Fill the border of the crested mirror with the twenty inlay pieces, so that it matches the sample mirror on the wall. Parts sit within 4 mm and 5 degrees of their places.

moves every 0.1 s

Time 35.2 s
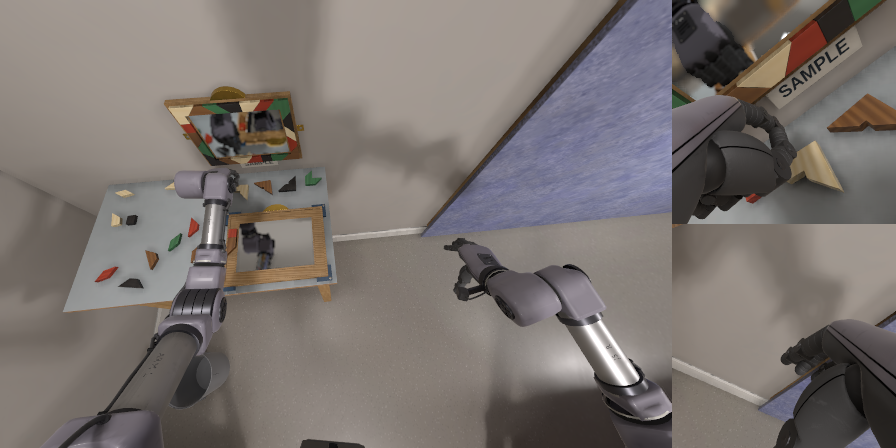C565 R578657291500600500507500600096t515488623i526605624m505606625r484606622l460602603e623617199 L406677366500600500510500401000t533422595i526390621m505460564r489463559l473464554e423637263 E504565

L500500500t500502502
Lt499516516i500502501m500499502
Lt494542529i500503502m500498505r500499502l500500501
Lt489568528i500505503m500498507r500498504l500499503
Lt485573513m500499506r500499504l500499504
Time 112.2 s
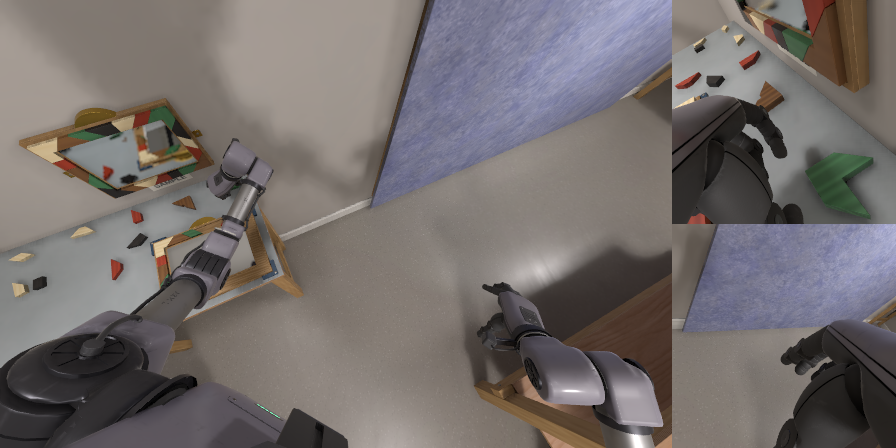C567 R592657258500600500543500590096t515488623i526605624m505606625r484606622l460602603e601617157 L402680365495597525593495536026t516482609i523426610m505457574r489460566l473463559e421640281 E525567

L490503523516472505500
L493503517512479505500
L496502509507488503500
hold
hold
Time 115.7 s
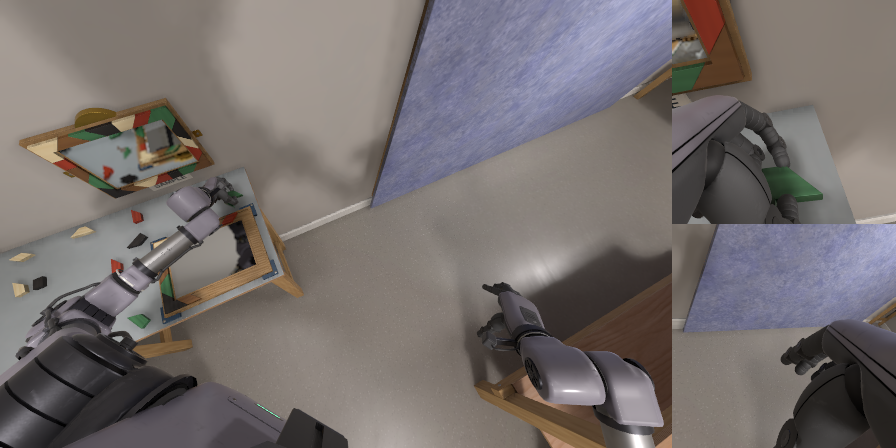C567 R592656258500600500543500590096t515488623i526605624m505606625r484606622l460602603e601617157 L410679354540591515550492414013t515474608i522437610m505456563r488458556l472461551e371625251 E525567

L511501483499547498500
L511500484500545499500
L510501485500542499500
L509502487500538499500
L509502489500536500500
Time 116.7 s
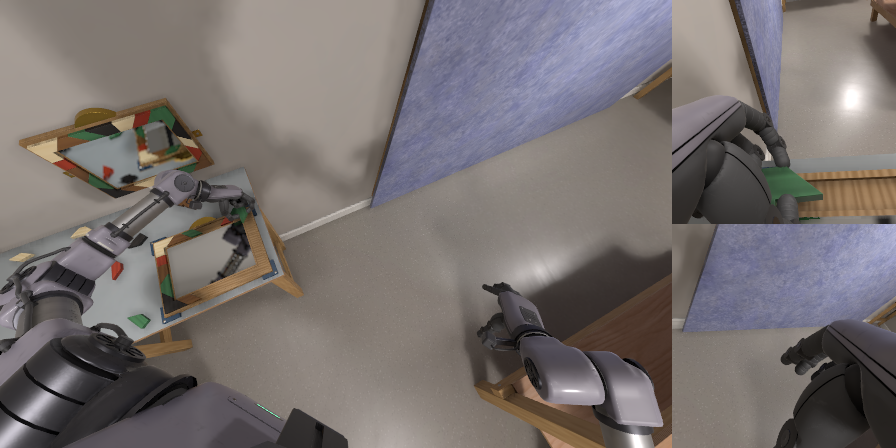C567 R592656258500600500543500590096t515488623i526605624m505606625r484606622l460602603e601617157 L420681337522590463425492435013t515474609i522437610m505456563r488458556l472461551e366612265 E525567

L502500498
hold
L499500500499500500500
hold
hold
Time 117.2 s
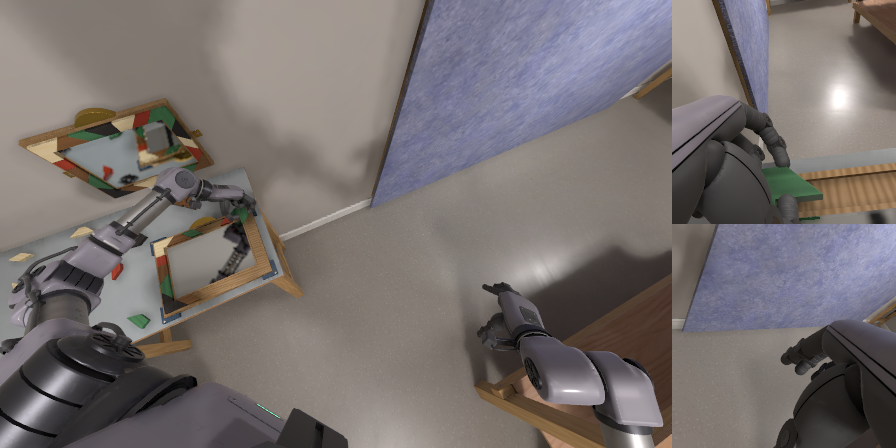C567 R592656258500600500543500590096t515488623i526605624m505606625r484606622l460602603e601617157 L420681336521590462422492438013t515474609i522437610m505456563r488458556l472461551e368614266 E525567

L500505502t503488496m500499500r500499500l500499499
L501510502
L502511501
L501509501
L500507500
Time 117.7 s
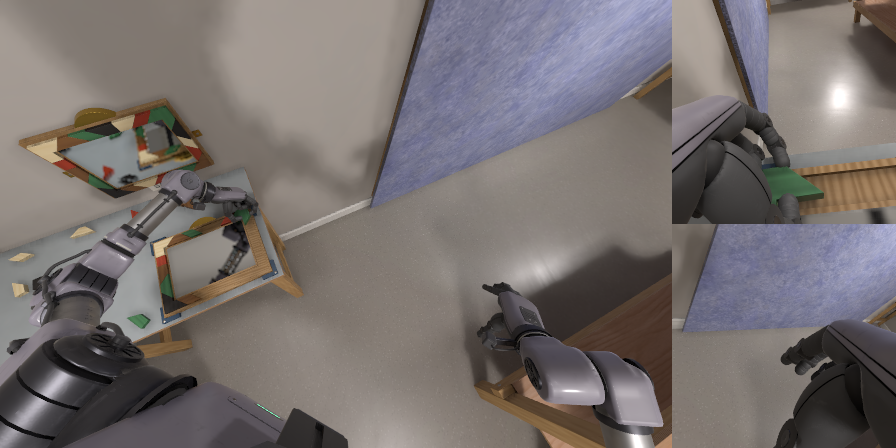C567 R592656258500600500543500590096t515488623i526605624m505606625r484606622l460602603e601617157 L421686337521590461422492437013t515474609i522437610m505455563r488457556l472460550e372619266 E525567

L499505500
L499504498
L499502496
L499502497
L500502499
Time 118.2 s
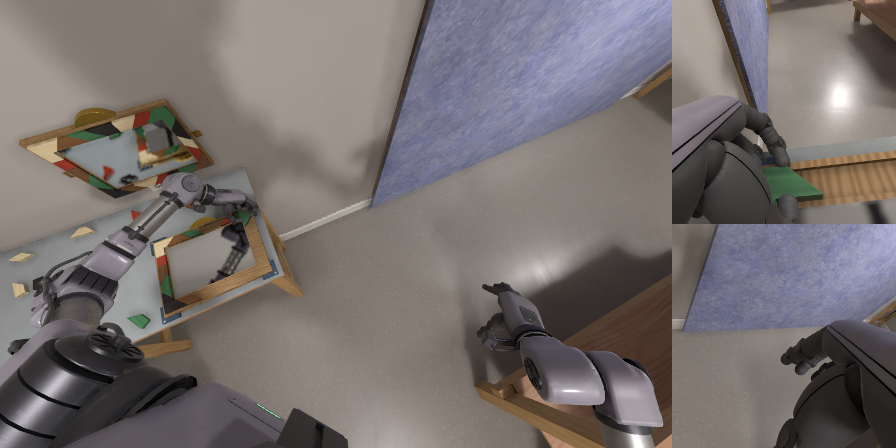C567 R592657258500600500543500590096t515488623i526605624m505606625r484606622l460602603e601617157 L420687336521590462422491438013t515474609i522437610m505455563r488457556l472460550e372620265 E525567

hold
hold
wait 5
L501501500t502494498i500506497
Lt500499500i500501500
Lt500501500i500499500
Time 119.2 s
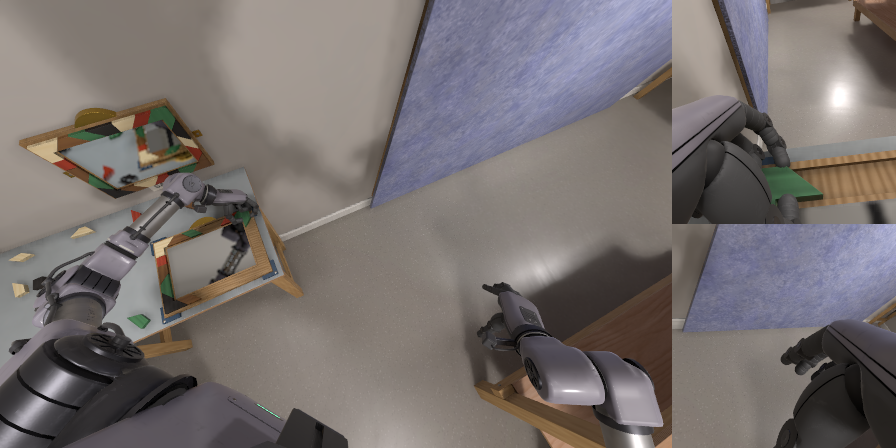C567 R592657258500600500543500590096t515488623i526605624m505606625r484606622l460602603e601617157 L421687336521590462422491438014t515475609i522436610m505455563r488457556l472460550e372620265 E525567

L500500500
Lt500502500i500499500
L500499500i500499500
L500495500t500506501i500494500m500500501
L500491501t500508499i501490499m500501505r500502504l500501504
L498487504t501506499m500501506r500501505
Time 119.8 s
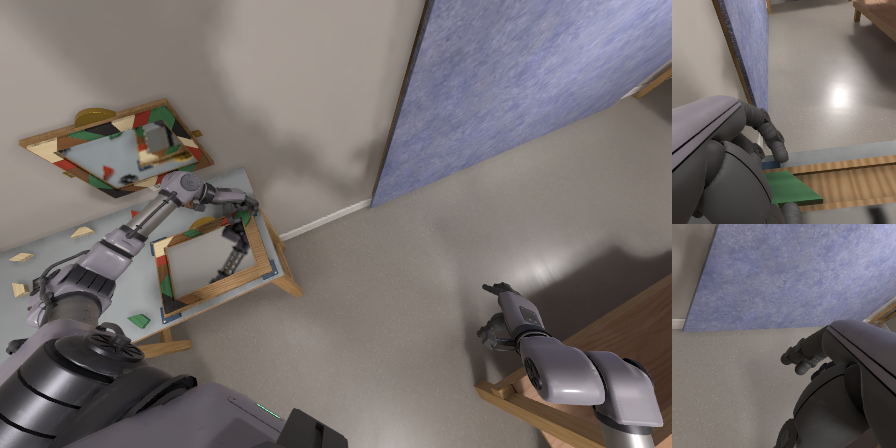C567 R592656258500600500543500590096t515488623i526605624m505606625r484606622l460602603e601617157 L421685337521590462422491438025t515482609i523428610m505456566r488458558l472460552e371619266 E525567

L496485506t501501499m500500506r500501505l500501504
L497489505i500499500m500500506r500501505l500501504
Lm500501505r500501504l500501504
Lm500501504r500501504l500501504
hold
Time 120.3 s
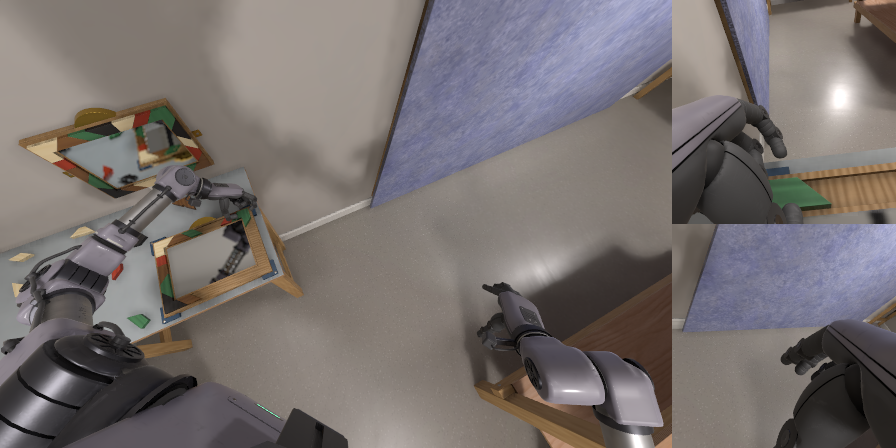C567 R592656258500600500543500590096t515488623i526605624m505606625r484606622l460602603e601617157 L420681338521590462422491438026t516482608i523426609m505457574r489459565l473462559e370616267 E525567

L499499501501498501500l500501501
L496493507503489503500
L493487514505479505500
L490487520507472507500
L490491523508468508500
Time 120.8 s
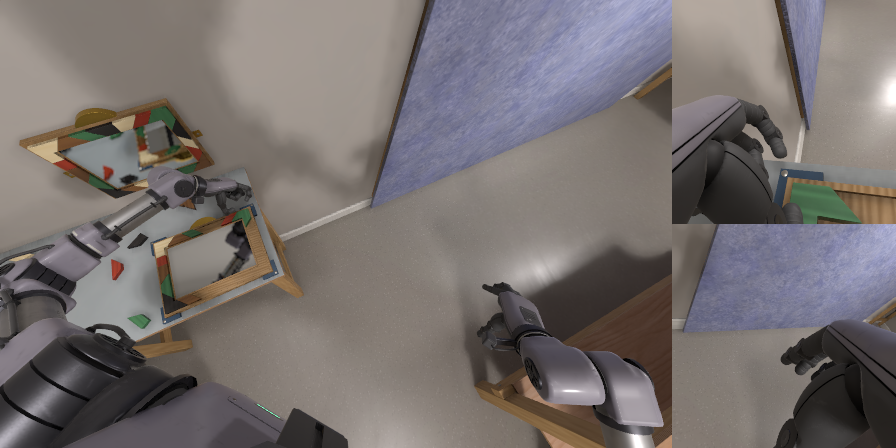C567 R592657258500600500543500590096t515488623i526605624m505606625r484606622l460602603e601617157 L416677345523594476447491416026t516482608i523426609m505457574r489459566l473463559e363606265 E525567

L491495524508465509500
L491497524508464510500
L490499526507462512500
L488502529505459514500
L489504528503460515500
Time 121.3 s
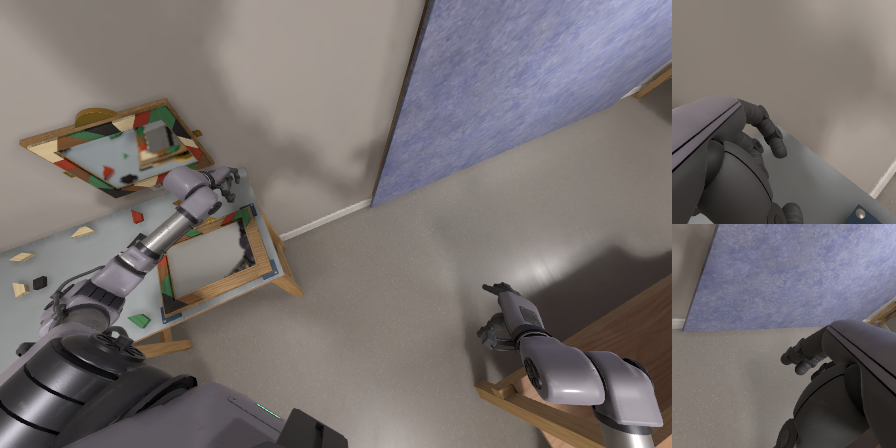C567 R592657258500600500543500590096t515488623i526605624m505606625r484606622l460602603e601617157 L410677360511599499514497401026t516482608i523426609m505457574r489459566l473463559e373625259 E525567

L493504523501467513500
L495503516499476509500
L497502508499487505500
hold
hold
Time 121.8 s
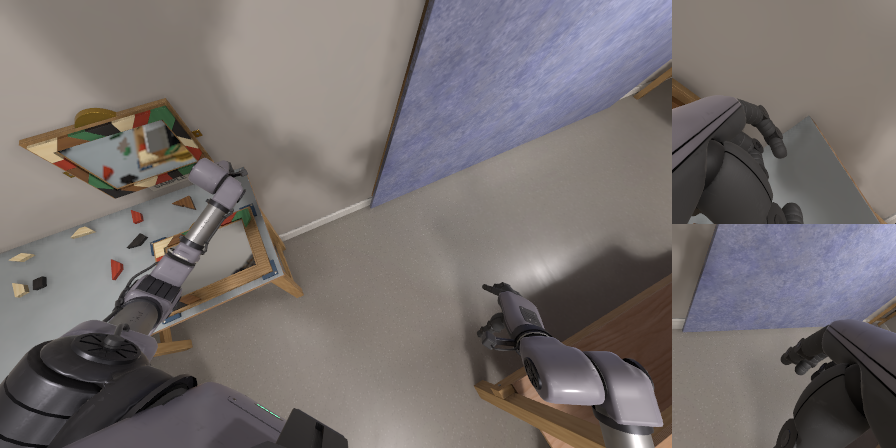C567 R592656258500600500543500590096t515488623i526605624m505606625r484606622l460602603e601617157 L408678366500600500542500409026t516482608i523426609m505457574r489459566l473463559e394639265 E525567

L500501499500500501500
hold
hold
L500500500 B499501500
B496503500
B490508500
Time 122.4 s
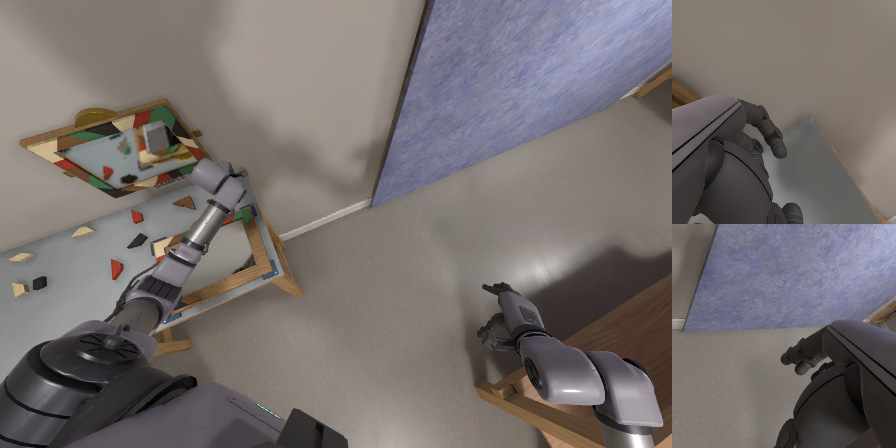C567 R592656259500600500543500590096t515488623i526605624m505606625r484606622l460602603e600617157 L408678366500600500542500409026t516482608i523426609m505457574r489459566l473463559e394639264 E525567

B483514500
B477520500
B472524500
B467528500
B461533500
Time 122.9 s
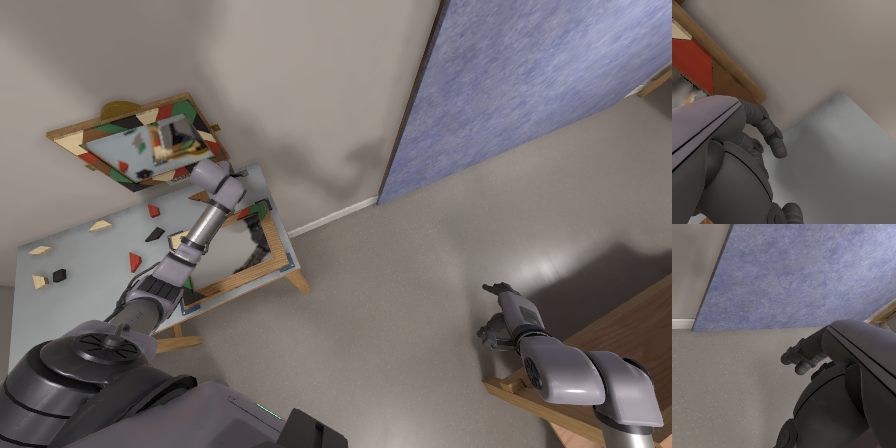C567 R592656259500600500543500590096t515488623i526605624m505606625r484606622l460602603e600617157 L408678366500600500542500409026t516482608i523426609m505457574r489459566l473463559e394639264 E525567

B457536500
B454539500
B451542500
B448545500
B447545500
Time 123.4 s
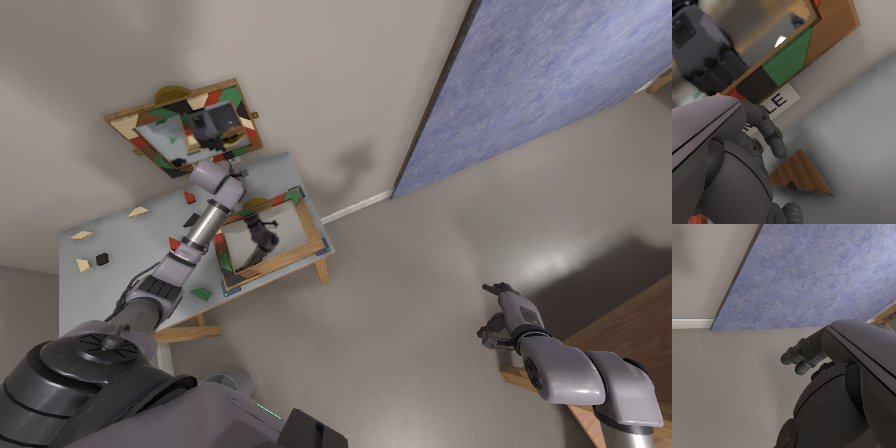C567 R592657258500600500543500590096t515488623i526605624m505606625r484606622l460602603e601617157 L407678365499600500542500409026t516482608i523426609m505457574r489459566l473463559e395639264 E525567

B445546499
B445547499
B444547500
B445547500
B446545500
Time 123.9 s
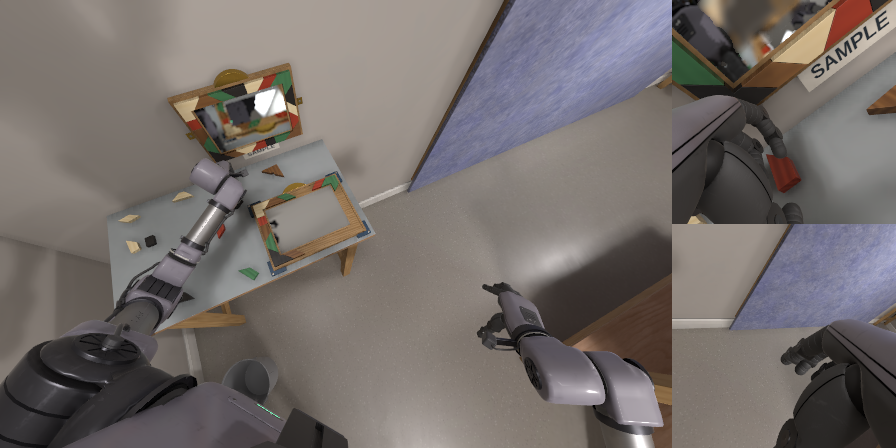C567 R592657258500600500543500590096t515488623i526605624m505606625r484606622l460602603e601617157 L407678366500600500542500409026t516482608i523426609m505457574r489459566l473463559e395639264 E525567

B449544500
B452541500
B456537500
B459534500
B463531500
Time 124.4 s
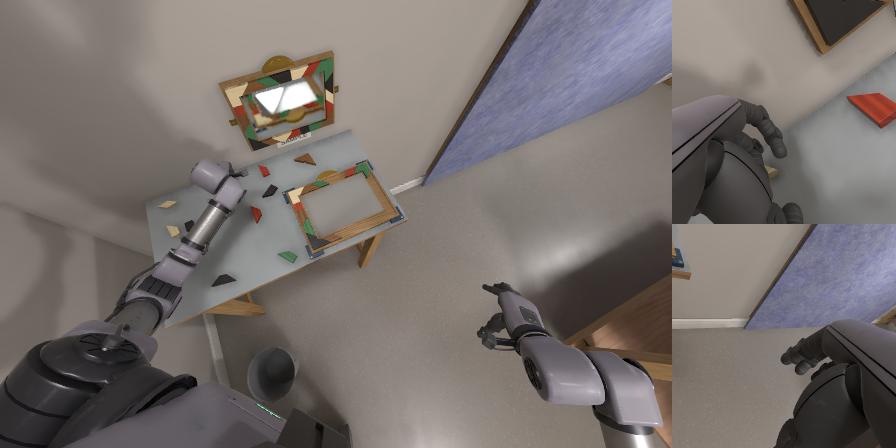C567 R592656258500600500543500590096t515488623i526605624m505606625r484606622l460602603e601617157 L408678366500600500542500409026t516482608i523426609m505457574r489459566l473463559e395639264 E525567

B469526500
B475521500
B481517499
B487512499
B493506500
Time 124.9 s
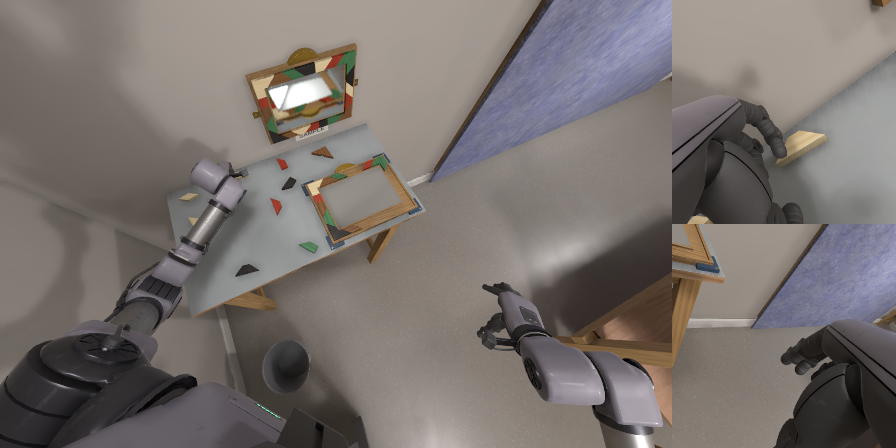C567 R592657258500600500543500590096t515488623i526605624m505606625r484606622l460602603e601617157 L407678365500600500542500409026t516482608i523426609m505457574r489459566l473463559e395639265 E525567

hold
hold
hold
hold
hold
